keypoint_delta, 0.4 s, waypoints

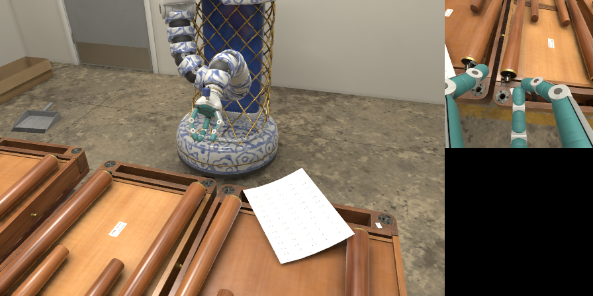R -83 578 930, -27 58 -77, -81 30 51, 31, tips 0 -54 146, 10 6 147, -4 2 145. Camera 834, -1 55 83, 100 2 0

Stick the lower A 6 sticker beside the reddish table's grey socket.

R345501527482510509500514515t500500500i500500500m501500500
